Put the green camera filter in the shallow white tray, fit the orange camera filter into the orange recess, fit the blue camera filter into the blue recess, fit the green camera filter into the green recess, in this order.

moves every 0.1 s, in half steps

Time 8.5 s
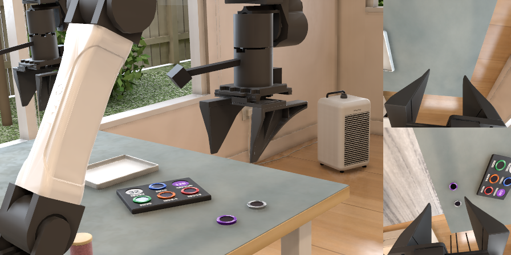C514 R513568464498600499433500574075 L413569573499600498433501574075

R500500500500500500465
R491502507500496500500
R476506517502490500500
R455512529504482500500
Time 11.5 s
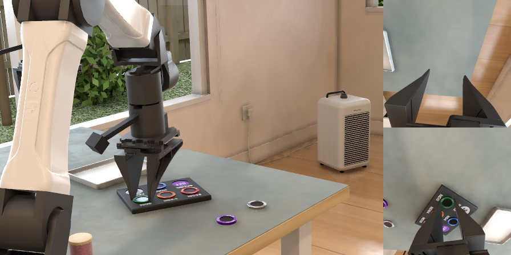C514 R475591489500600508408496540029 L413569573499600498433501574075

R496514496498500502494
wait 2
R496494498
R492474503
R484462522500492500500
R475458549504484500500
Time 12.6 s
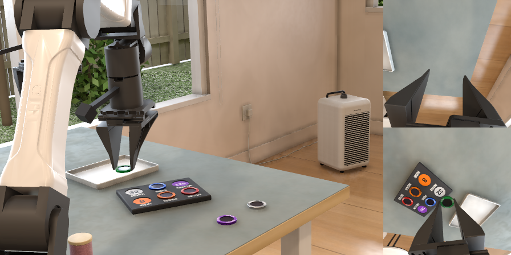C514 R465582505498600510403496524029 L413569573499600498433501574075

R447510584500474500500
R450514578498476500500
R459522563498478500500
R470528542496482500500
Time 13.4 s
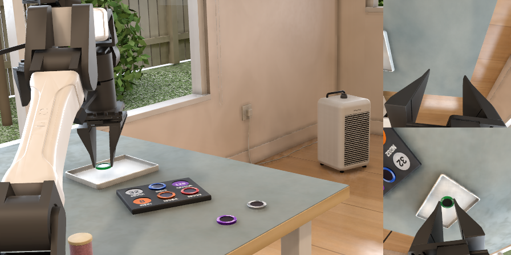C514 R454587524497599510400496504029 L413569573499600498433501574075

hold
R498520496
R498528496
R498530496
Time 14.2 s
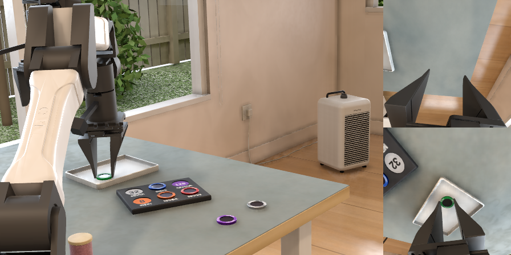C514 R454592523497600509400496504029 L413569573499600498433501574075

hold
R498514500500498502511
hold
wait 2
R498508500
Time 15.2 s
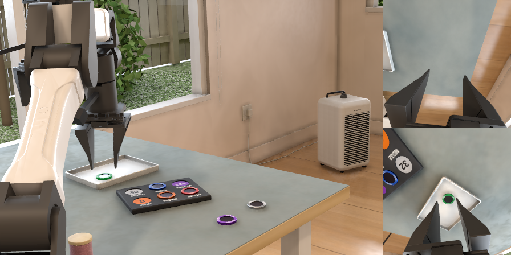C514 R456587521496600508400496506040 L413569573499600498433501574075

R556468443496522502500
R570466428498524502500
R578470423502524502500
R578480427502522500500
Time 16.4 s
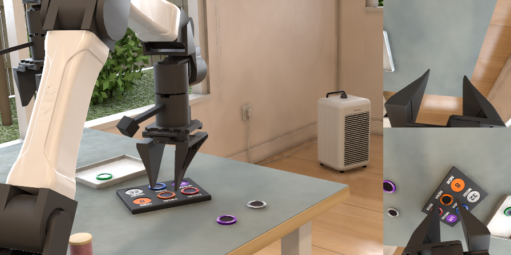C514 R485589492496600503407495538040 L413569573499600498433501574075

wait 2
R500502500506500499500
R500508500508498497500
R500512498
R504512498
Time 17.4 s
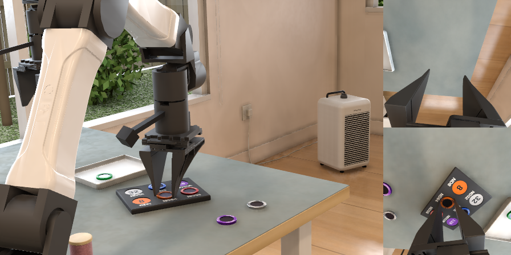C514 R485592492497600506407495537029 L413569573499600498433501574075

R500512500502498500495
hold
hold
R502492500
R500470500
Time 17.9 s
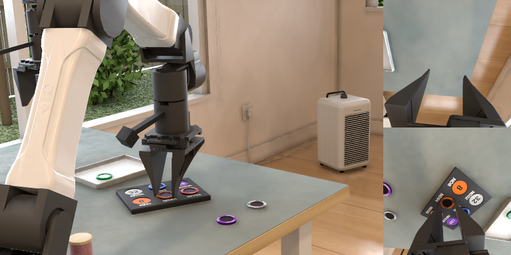C514 R485591492497600506407495537029 L413569573499600498433501574075

R490454499502496500500
R482448502504492500500
R467456496506490497500
R453472491506490497500
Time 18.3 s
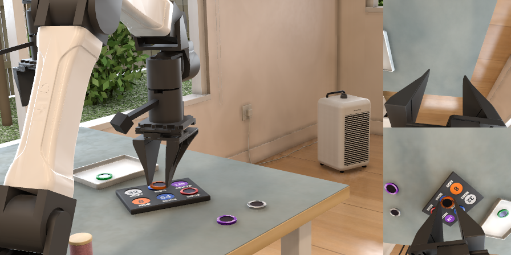C514 R481585490496600504406495534029 L413569573499600498433501574075

R454496487502490500500
R471516489500492500500
R485524494
R494518497
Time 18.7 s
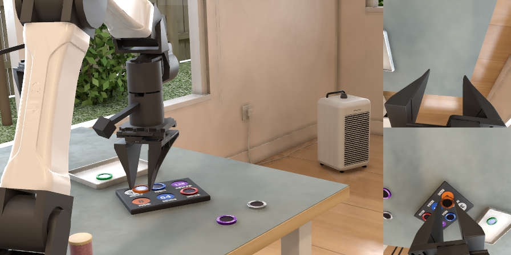C514 R474587488496600504404495529029 L413569573499600498433501574075

hold
R498500500
hold
hold
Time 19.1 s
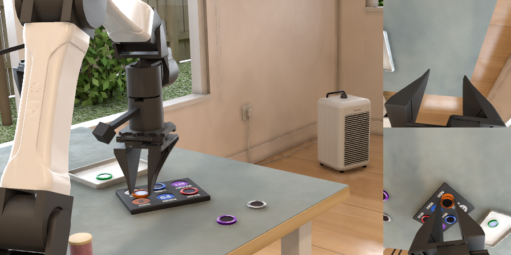C514 R474589488496600504404495529029 L413569573499600498433501574075

R500502500
R500506500
R498506500502498500500
R498504500
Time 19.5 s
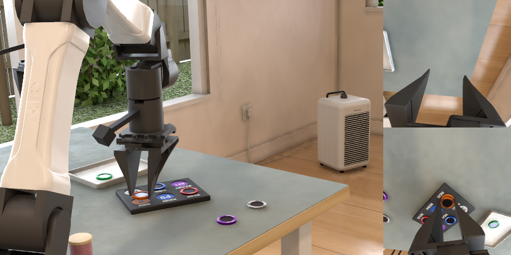C514 R474590488496600505404495529029 L413569573499600498433501574075

R498502498502498500500
hold
hold
hold
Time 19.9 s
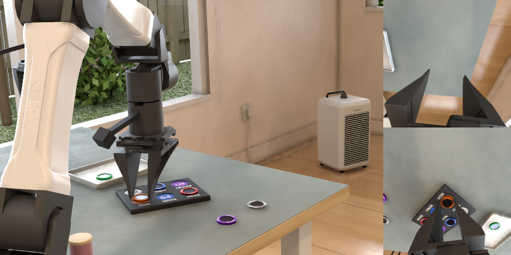C514 R474590488496600505404495529029 L413569573499600498433501574075

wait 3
R498502502502504500500
R496506504502508500500
R494510503
R498512500
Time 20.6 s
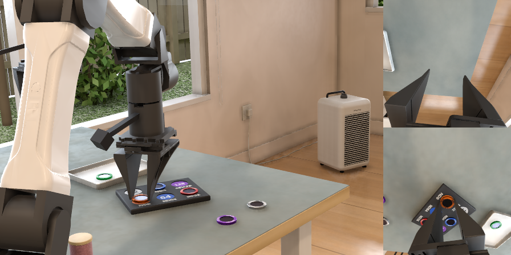C514 R474591489497600506405495532029 L413569573499600498433501574075

hold
R496508498500498500500
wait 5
R498488496
R499472494
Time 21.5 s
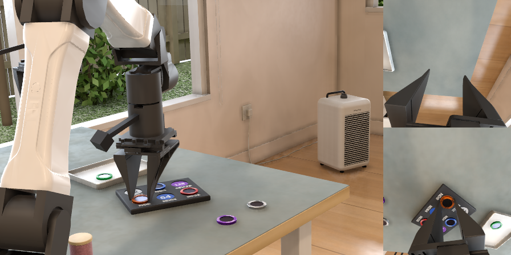C514 R474591488497600505405495532029 L413569573499600498433501574075

R500470496
R501480506
R501494510
R503502508
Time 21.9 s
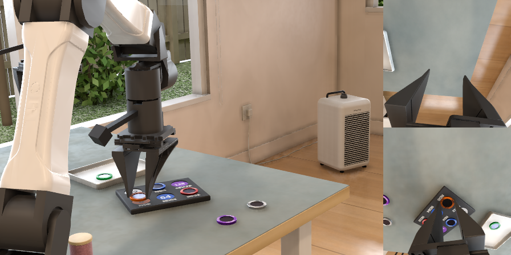C514 R474589487496600504405495532029 L413569573499600498433501574075

R503506506
R500508502
R500506500
hold
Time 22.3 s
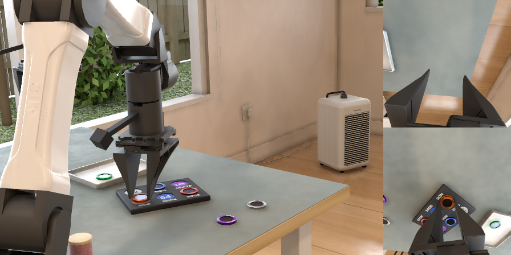C514 R474591488497600506405495532029 L413569573499600498433501574075

hold
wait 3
R500506496500496500500
R499510494
R500510496
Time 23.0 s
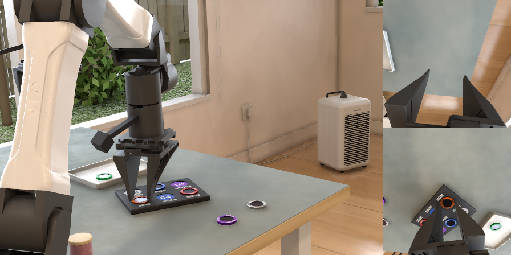C514 R474591488497600506405495530029 L413569573499600498433501574075

R498508496
R500508496
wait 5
R500508496500498500511
hold
hold
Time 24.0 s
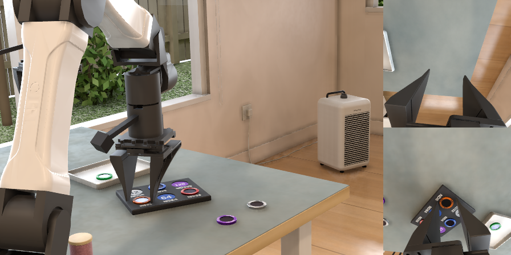C514 R474591488497600506405495530040 L413569573499600498433501574075

hold
R500498498
R500480500
R505464509498500500500
R514452531
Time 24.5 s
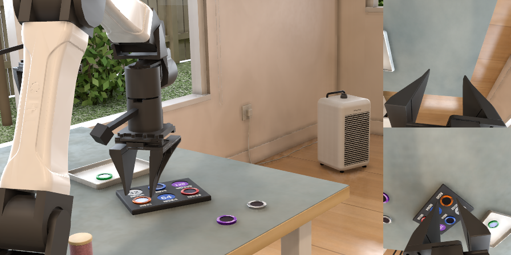C514 R474587488496600505405495531040 L413569573499600498433501574075

R520460554
R528482567498498498500
R527508561
R519526544
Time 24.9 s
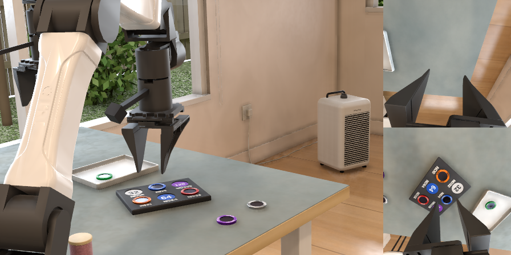C514 R479584501497600506405496530040 L413569573499600498433501574075

R513532525
R507530511496500500500
R504522504
hold
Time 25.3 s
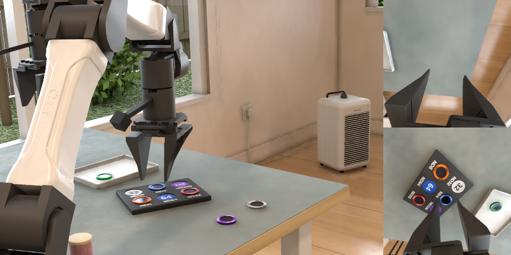C514 R480588503497600504405496530040 L413569573499600498433501574075

hold
hold
R506514501500496498500
R508520503500494498500
R506524499
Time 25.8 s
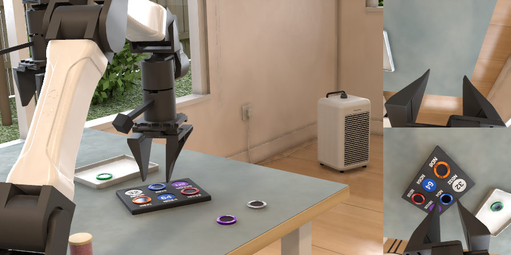C514 R480589504498600506404496528040 L413569573499600498433501574075

R504526498
R504526496496498500500
R502524496
hold
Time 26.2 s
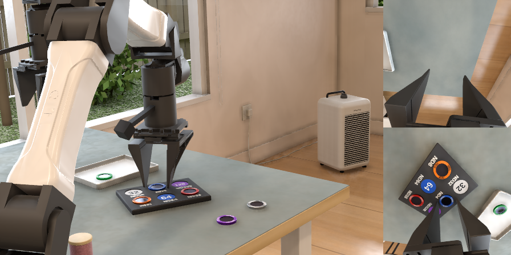C514 R480592504497600505404496527040 L413569573499600498433501574075

R501514494
R501514494498500500486
hold
hold
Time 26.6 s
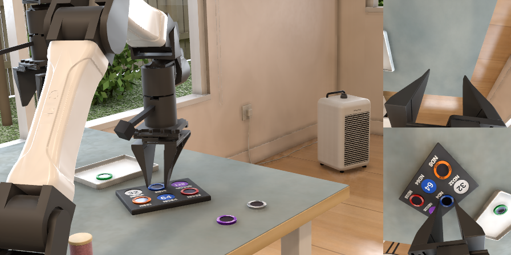C514 R481592504498600506404496527029 L413569573499600498433501574075

R499516494496500500494
hold
R502514496
hold
R500514496
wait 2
R502492496
R503470494
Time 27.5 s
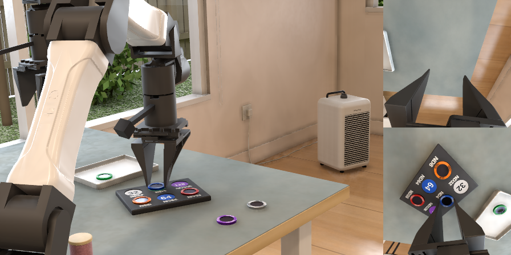C514 R480590503497600504404496527029 L413569573499600498433501574075

R505458487498504500500
R510456479502508500500
R518462464504512500500
R523472451504514498500
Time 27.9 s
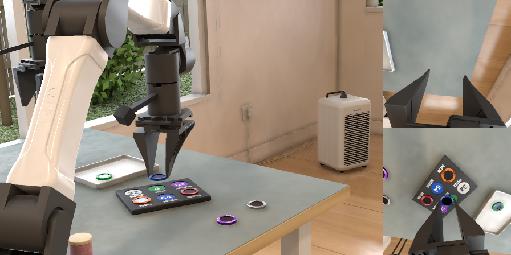C514 R483585497497600503405496532029 L413569573499600498433501574075

R519494456504514498500
R513512468504512500500
R506520483502506500500
R501516494
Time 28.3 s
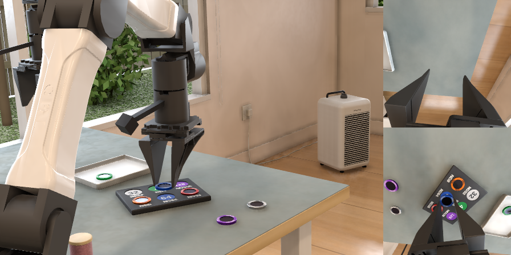C514 R485587492498600504407496537029 L413569573499600498433501574075

R502506498
hold
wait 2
R502500502
R502504502504502498500
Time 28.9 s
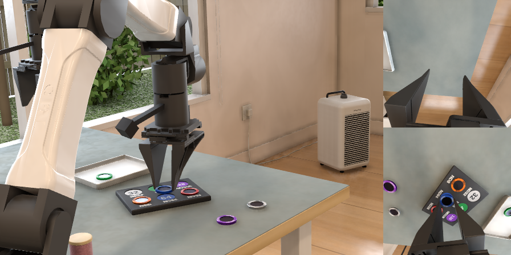C514 R485588492498600504407496537029 L413569573499600498433501574075

R502508500
R502506498
R500500500502502500500
hold
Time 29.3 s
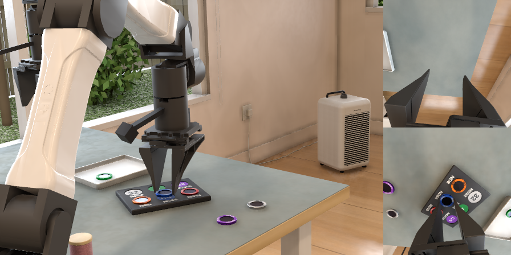C514 R485590492498600505408496538029 L413569573499600498433501574075

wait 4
R504504500502498500500
R504508500502494500500
R502512498
R502512498
